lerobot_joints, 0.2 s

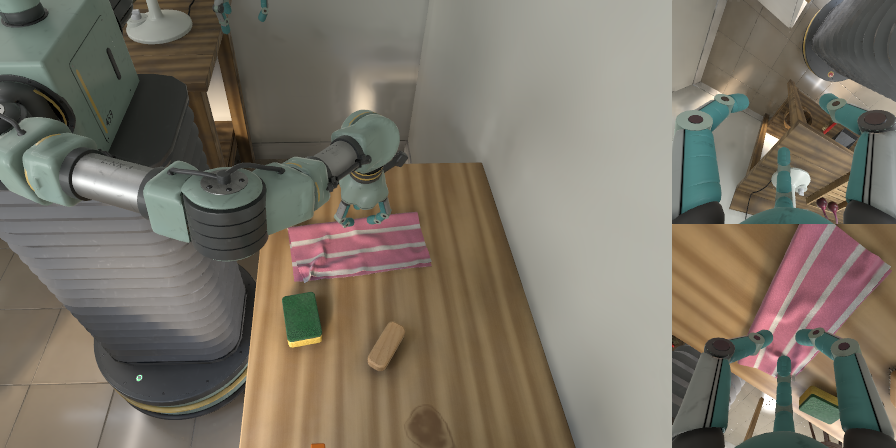R joints 94 28 -104 82 -102 83 -69, 563 -120 900, -2 17 -98, 11 -98 -18, 31, tips 0 -23 147, 21 12 147, -20 12 146. L joints 129 72 -98 134 -106 127 -95, 299 323 1094, 0 0 -100, -42 -91 0, 89, tips 0 53 147, 45 -26 147, -46 -27 147. Torso joints 352. Camera 503 -720 1602, 1 63 -77, 100 -2 0
{"right_j1.pos": 93.8, "right_j2.pos": 28.1, "right_j3.pos": -104.4, "right_j4.pos": 82.3, "right_j5.pos": -101.9, "right_j6.pos": 83.5, "right_j7.pos": -69.1, "right_grip.pos": 22, "right_thumb_x.pos": 0.0, "right_thumb_y.pos": -23.2, "right_thumb_z.pos": 146.6, "right_index_x.pos": 20.7, "right_index_y.pos": 11.9, "right_index_z.pos": 147.0, "right_middle_x.pos": -20.5, "right_middle_y.pos": 12.0, "right_middle_z.pos": 146.3, "left_j1.pos": 128.9, "left_j2.pos": 71.7, "left_j3.pos": -98.5, "left_j4.pos": 134.3, "left_j5.pos": -106.3, "left_j6.pos": 126.8, "left_j7.pos": -95.0, "left_grip.pos": 63, "left_thumb_x.pos": 0.0, "left_thumb_y.pos": 52.6, "left_thumb_z.pos": 147.0, "left_index_x.pos": 45.3, "left_index_y.pos": -26.4, "left_index_z.pos": 146.7, "left_middle_x.pos": -45.9, "left_middle_y.pos": -26.6, "left_middle_z.pos": 146.8, "t1.pos": 351.5}

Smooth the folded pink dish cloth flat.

{"right_j1.pos": 89.9, "right_j2.pos": 27.7, "right_j3.pos": -104.9, "right_j4.pos": 81.5, "right_j5.pos": -103.4, "right_j6.pos": 80.1, "right_j7.pos": -68.0, "right_grip.pos": 22, "right_thumb_x.pos": 0.0, "right_thumb_y.pos": -22.7, "right_thumb_z.pos": 146.6, "right_index_x.pos": 20.5, "right_index_y.pos": 11.7, "right_index_z.pos": 147.0, "right_middle_x.pos": -20.1, "right_middle_y.pos": 11.9, "right_middle_z.pos": 146.2, "left_j1.pos": 128.9, "left_j2.pos": 71.6, "left_j3.pos": -98.5, "left_j4.pos": 134.3, "left_j5.pos": -106.3, "left_j6.pos": 126.8, "left_j7.pos": -95.0, "left_grip.pos": 63, "left_thumb_x.pos": 0.0, "left_thumb_y.pos": 52.6, "left_thumb_z.pos": 147.0, "left_index_x.pos": 45.3, "left_index_y.pos": -26.6, "left_index_z.pos": 146.7, "left_middle_x.pos": -46.4, "left_middle_y.pos": -26.1, "left_middle_z.pos": 146.5, "t1.pos": 351.5}
